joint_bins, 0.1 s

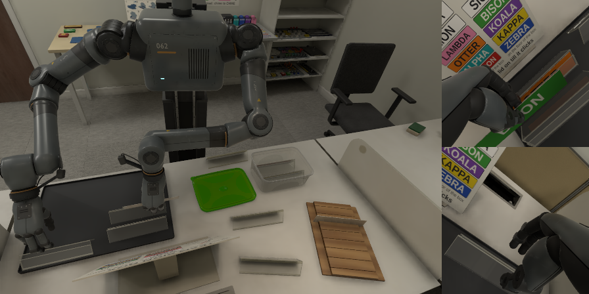R joints -7 62 -14 103 50 -41 13, 515 -425 101, 1 2 -100, 99 14 1, 42, tips 17 17 124, 26 76 125, 6 76 124, -13 40 66. L joints 48 13 -75 95 36 -87 89, 425 -131 109, -41 -5 -91, -91 -1 41, 0, tips 17 -41 124, 24 -55 124, 6 -53 124, -13 -52 121. Torso joints 728. Base. Camera 915 -9 814, -72 15 -68, 14 99 7

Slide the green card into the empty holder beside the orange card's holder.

128 128 128 128 128 128 128 112 128 128 128 128 128 128 128 128 128 128 128 128 132 116 128 114 130 130 128 0 128 128 128 128 128 128 128 128 128 128 128 128 128 128 128 128
